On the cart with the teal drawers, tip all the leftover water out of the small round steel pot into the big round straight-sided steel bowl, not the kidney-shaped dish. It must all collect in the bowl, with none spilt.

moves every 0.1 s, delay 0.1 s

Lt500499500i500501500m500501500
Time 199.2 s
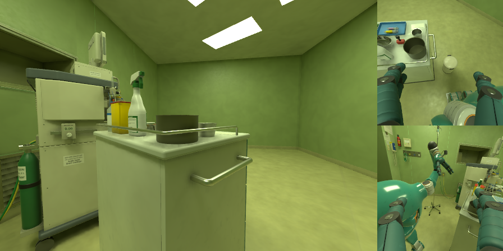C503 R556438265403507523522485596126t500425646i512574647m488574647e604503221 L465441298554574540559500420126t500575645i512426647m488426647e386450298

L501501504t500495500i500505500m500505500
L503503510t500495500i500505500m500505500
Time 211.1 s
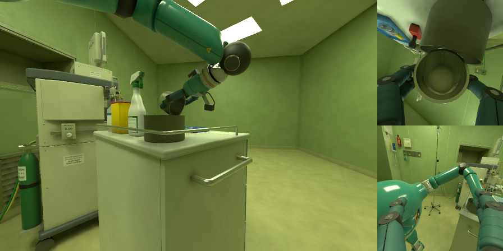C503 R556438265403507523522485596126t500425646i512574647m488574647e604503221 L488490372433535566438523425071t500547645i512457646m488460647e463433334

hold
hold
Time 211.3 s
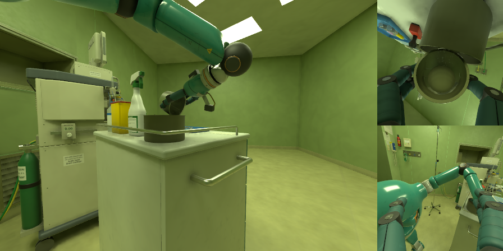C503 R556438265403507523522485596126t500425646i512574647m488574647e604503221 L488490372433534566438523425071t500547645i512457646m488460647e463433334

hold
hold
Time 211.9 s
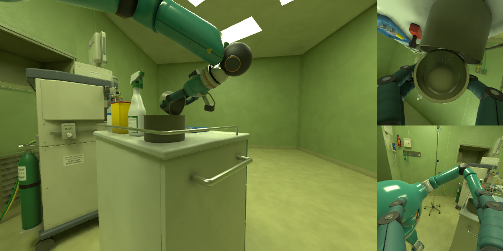C503 R556438265403507523522485596126t500425646i512574647m488574647e604503221 L488490372433535566438523425071t500547645i512457646m488460647e463433334

hold
hold
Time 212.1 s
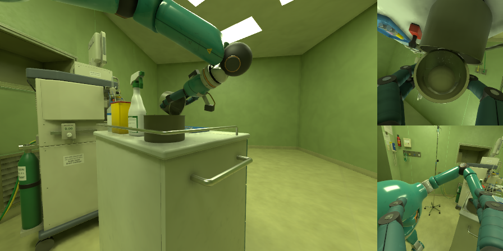C503 R556438265403507523522485596126t500425646i512574647m488574647e604503221 L488490372433535566438523425071t500547645i512457646m488460647e463433334

hold
hold
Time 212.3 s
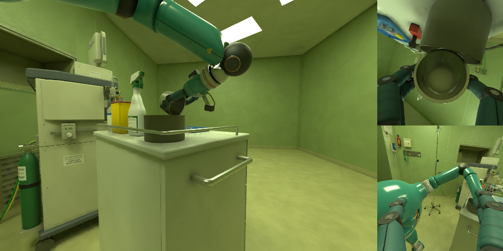C503 R556438265403507523522485596126t500425646i512574647m488574647e604503221 L488490372433535566438523425071t500547645i512457646m488460647e463433334

hold
hold
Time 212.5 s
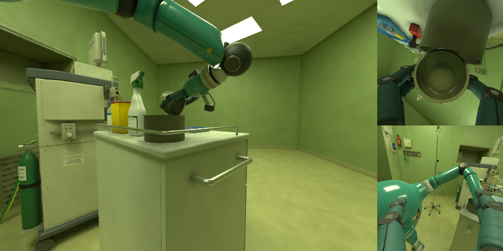C503 R556438265403507523522485596126t500425646i512574647m488574647e604503221 L488490372433535566438523425071t500547645i512457646m488460647e463433334

hold
hold
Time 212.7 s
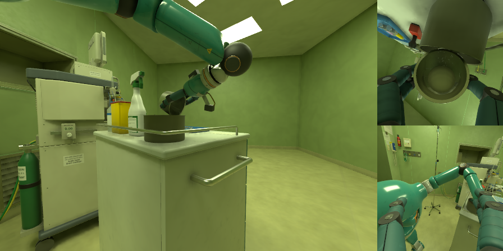C503 R556438265403507523522485596126t500425646i512574647m488574647e604503221 L488490372433535566438523425071t500547645i512457646m488460647e463433334

hold
hold
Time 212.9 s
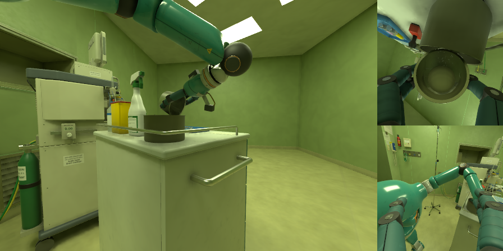C503 R556438265403507523522485596126t500425646i512574647m488574647e604503221 L488490372433535566438523425071t500547645i512457646m488460647e463433334

hold
hold
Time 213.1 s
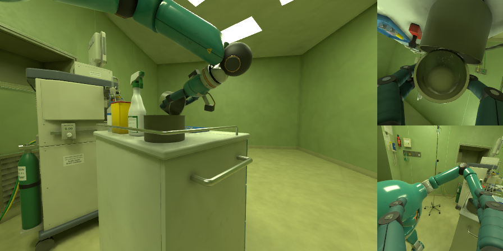C503 R556438265403507523522485596126t500425646i512574647m488574647e604503221 L488490372433535566438523425071t500547645i512457646m488460647e463433334

hold
hold
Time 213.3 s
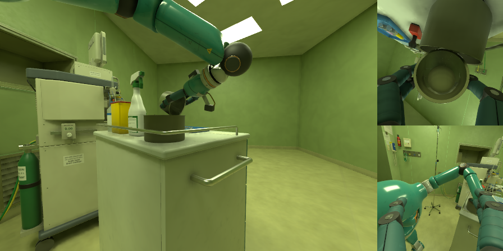C503 R556438265403507523522485596126t500425646i512574647m488574647e604503221 L488490372433535566438523425071t500547645i512457646m488460647e463433334

L500500501499499498500
L499500502498498495500
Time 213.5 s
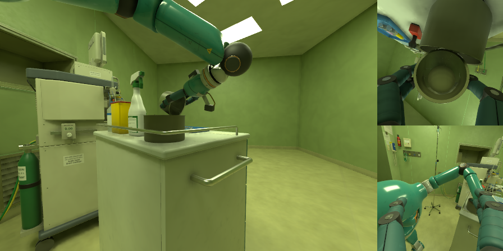C503 R556438265403507523522485596126t500425646i512574647m488574647e604503221 L488490372433535566438523425071t500547645i512457646m488460647e463433334

L496500503495496492500
L495499505493494488500
